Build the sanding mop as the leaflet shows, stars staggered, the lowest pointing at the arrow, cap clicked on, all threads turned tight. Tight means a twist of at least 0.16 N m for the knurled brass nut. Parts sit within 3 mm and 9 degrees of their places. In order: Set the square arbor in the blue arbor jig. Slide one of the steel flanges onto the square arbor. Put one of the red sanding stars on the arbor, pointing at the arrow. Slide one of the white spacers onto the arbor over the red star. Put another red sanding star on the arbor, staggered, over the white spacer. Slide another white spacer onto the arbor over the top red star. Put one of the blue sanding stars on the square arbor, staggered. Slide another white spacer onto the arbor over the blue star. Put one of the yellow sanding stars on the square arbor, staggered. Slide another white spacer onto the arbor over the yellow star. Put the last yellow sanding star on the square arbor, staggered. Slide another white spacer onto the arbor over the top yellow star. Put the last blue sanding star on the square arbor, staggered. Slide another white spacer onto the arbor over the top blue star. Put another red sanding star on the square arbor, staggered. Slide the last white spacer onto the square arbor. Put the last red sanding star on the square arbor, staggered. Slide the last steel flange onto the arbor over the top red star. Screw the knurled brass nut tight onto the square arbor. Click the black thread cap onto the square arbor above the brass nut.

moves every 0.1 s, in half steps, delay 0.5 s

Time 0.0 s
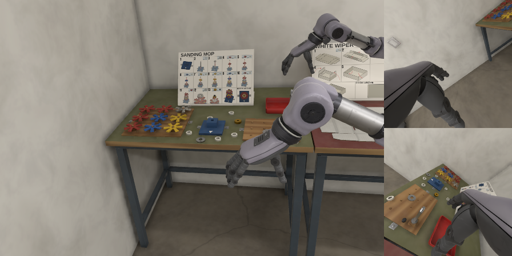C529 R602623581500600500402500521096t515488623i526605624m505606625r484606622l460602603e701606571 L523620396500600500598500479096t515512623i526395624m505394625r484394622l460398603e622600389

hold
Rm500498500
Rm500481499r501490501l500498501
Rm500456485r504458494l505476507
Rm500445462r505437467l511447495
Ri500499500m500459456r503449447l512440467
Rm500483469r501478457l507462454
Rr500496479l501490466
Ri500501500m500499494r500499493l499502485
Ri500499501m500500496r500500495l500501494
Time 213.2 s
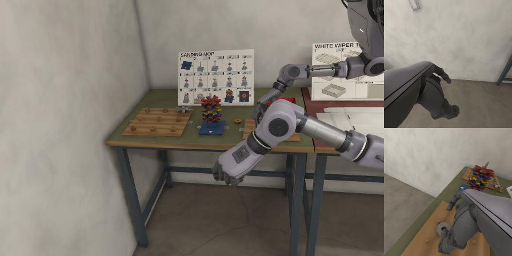C529 R563664549500591459400504509028t515516609i524576610m505543574r489540566l473538559e665609549 L510637421494593535595494532036t515489624i524418626m505457574r489460566l473462559e613618401

R500554500
R500546500
R500534500
R500524500
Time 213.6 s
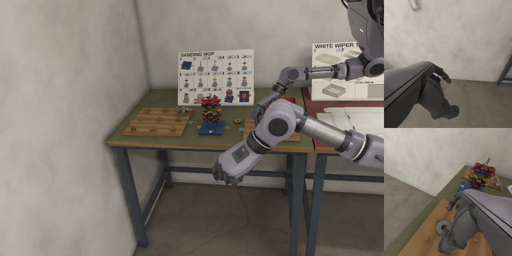C529 R562668549500591459400504509028t515516609i524576610m505543574r489540566l473538559e665609549 L509637421494593535595494532036t515489624i524418626m505457574r489460566l473462559e613618401

R500512500
hold
hold
Rt500504500i500498500
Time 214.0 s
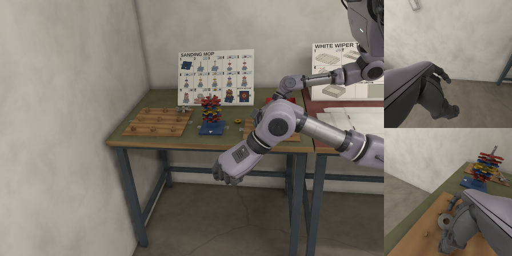C529 R562678549500591459400504509028t515516609i524576610m505543574r489540566l473538559e662612545 L509637421494593535595494532036t515489624i524418626m505457574r489460566l473462559e613618401

Rt500507500i500495500
hold
Ri500495500
Rt500501500i500497499
Rt500508498i499491496m500500498r500500498l500500498
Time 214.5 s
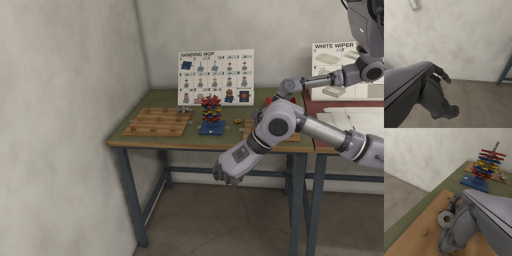C529 R562680549500591459400504509028t516516608i524576609m505543574r489540566l473538559e660612544 L509637421494593535595494532036t515489624i524418626m505457574r489460566l473462559e613618401

Rt501515495i499485493m500500497r500500497
Rt502517495i499484493m500500497l500500497
R500498500t502519494i498482492m500500497r500500497
R499486503m500500497r500500497l500500498
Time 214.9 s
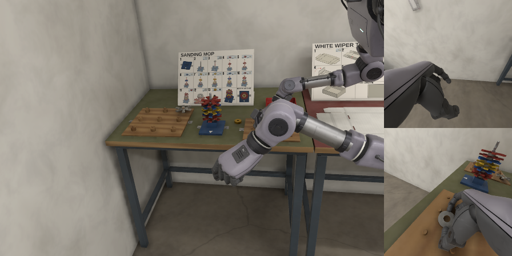C529 R562680549500591459400504509021t516521608i523572610m505543574r489540566l473538559e660612544 L509637421494593535595494532036t515489624i524418626m505457574r489460566l473462559e613618401

R495470504m500500497l500500498
R481454511t504513496i499487495m500500497r500501497l500500498
R461442517t504508497i499492497m500500497l500500498
R436430528t504507497m500500497r500501497l500501498
